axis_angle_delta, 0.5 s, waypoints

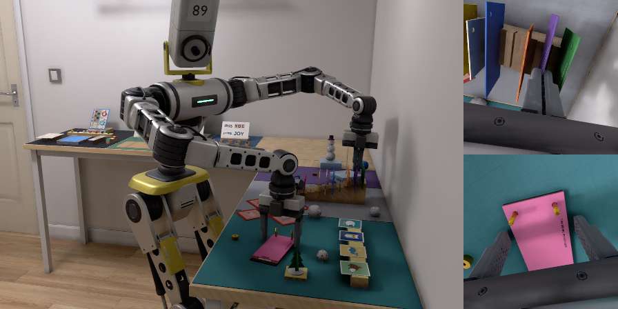R 473 -102 18, 0 -2 -100, 98 21 0, 82. L 485 340 122, -4 -2 -100, 89 45 -5, 1. Base. Camera 1053 -1014 512, -62 75 -24, 77 63 0

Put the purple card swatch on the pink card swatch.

right position: 0.0 0.0 0.8; rotation: 0.99 0.07 0.09 0.9; gripper: 8.2
left position: 0.1 0.0 0.9; rotation: 0.95 0.21 0.21 0.1; gripper: 0.0
base: 0.0 0.0 0.0
